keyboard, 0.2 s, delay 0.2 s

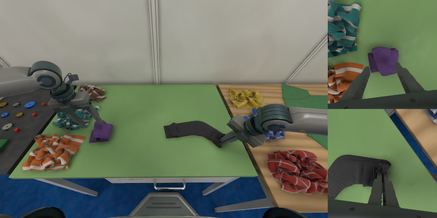R 299 553 286, -20 96 19, 69 28 -67, 4. L -341 467 332, 8 100 2, 99 -8 14, 70. Base. Head 0 48. Camera 1373, 0 74 67, 100 0 0

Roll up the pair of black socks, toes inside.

R> a3 r8 w4 k3 l3 x4
